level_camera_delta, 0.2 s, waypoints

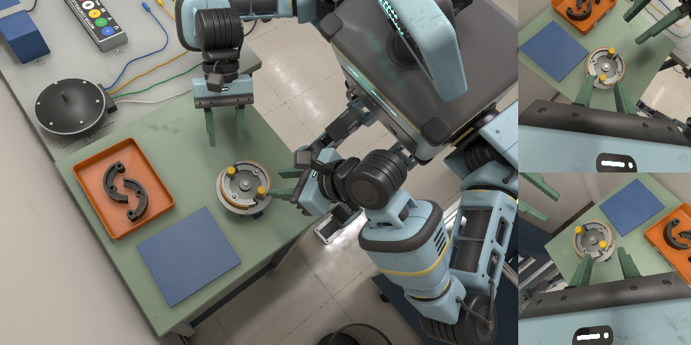R 3 676 383, 11 77 -63, -98 0 -17, 46. L 108 662 283, -56 78 27, 43 0 90, 36. Base. Camera 830, 9 90 42, 99 -10 0

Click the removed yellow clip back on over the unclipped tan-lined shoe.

R500500500 L521473491500500500534
